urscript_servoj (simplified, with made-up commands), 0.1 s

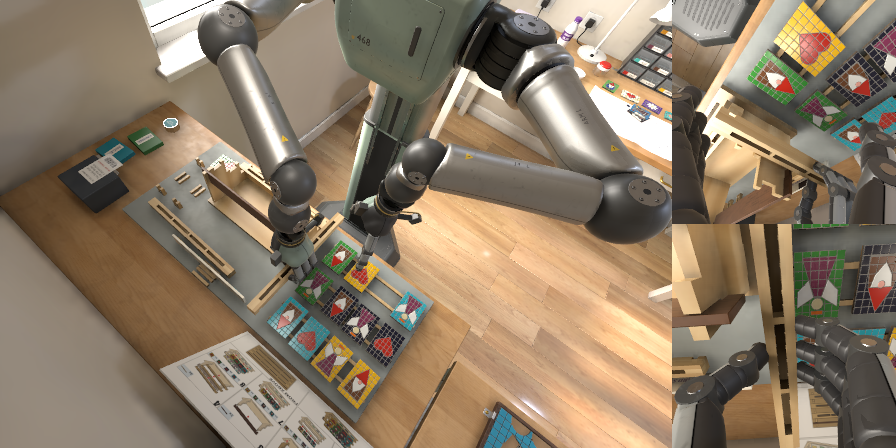R joints 90 -7 -110 66 -70 8 75, 544 88 996, 1 3 -100, 0 100 3, 18, tips 0 -20 144, 23 16 147, 0 15 147, -23 15 147. L joints 91 54 -102 134 -71 -12 21, 395 179 1042, 9 -16 -98, 83 55 -1, 126, tips 0 76 145, 23 -74 147, 0 -74 147, -23 -74 147. Torso joints 884. Base. Camera 776 296 1742, -45 -23 -86, -60 79 11
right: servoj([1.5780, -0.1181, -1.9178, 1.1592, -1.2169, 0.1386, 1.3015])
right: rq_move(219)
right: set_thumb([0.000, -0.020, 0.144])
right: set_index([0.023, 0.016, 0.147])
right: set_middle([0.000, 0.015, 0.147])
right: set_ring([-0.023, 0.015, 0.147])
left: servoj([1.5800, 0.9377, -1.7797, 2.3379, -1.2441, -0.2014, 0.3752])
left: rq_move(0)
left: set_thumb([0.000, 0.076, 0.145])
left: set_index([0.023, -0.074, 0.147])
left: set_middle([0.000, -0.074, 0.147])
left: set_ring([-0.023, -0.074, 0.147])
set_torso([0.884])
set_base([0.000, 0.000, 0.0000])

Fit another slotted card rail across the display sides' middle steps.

right: servoj([1.6893, -0.1036, -1.9189, 1.2845, -1.2264, 0.2003, 1.3521])
right: rq_move(248)
right: set_thumb([0.000, 0.007, 0.132])
right: set_index([0.023, 0.001, 0.141])
right: set_middle([0.000, 0.001, 0.141])
right: set_ring([-0.023, -0.001, 0.140])
left: servoj([1.5799, 0.9383, -1.7795, 2.3388, -1.2445, -0.2018, 0.3756])
left: set_thumb([0.000, 0.075, 0.145])
